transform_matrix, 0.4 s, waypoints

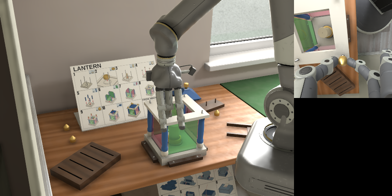R 458 -61 219, 2 -4 -100, -62 79 -4, 19, tips 0 -23 175, 30 102 174, 0 19 177, -30 105 172. Base. Camera 22 922 793, 41 -80 -44, -89 -45 -1
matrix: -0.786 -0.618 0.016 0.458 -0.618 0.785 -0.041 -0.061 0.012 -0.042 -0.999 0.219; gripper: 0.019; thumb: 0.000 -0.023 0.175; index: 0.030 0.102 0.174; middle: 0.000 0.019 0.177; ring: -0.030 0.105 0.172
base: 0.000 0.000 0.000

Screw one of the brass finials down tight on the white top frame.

matrix: -0.787 -0.617 0.016 0.458 -0.617 0.786 -0.041 -0.063 0.013 -0.042 -0.999 0.213; gripper: 0.004; thumb: 0.000 -0.016 0.173; index: 0.030 0.108 0.169; middle: 0.000 0.008 0.172; ring: -0.030 0.108 0.170
